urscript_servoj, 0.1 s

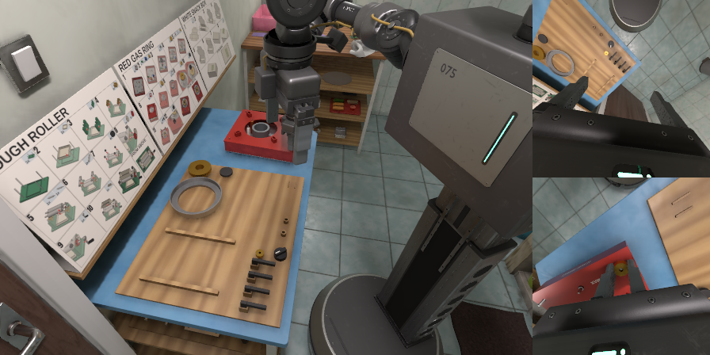R joints 38 91 -83 126 -51 -24 166, 222 -505 79, 1 0 -100, 76 65 0, 22. L joints 143 -9 -118 89 -52 53 -167, 455 -48 487, 0 0 -100, 0 100 0, 110. Torso joints 855. Base. Camera 621 331 779, -24 -69 -69, -94 33 0
servoj([0.6647, 1.5945, -1.4445, 2.2054, -0.8843, -0.4216, 2.8898]) # right
rq_move(203) # right
servoj([2.4886, -0.1570, -2.0576, 1.5459, -0.9083, 0.9180, -2.9186]) # left
rq_move(0) # left
set_torso([0.855])
set_base([0.000, 0.000, 0.0000])

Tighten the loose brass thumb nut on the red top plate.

servoj([0.6647, 1.5951, -1.4438, 2.2099, -0.8863, -0.4232, 2.8848]) # right
rq_move(169) # right
servoj([2.4886, -0.1547, -2.0570, 1.5488, -0.9081, 0.9165, -2.9181]) # left
set_base([0.000, 0.000, 0.0003])
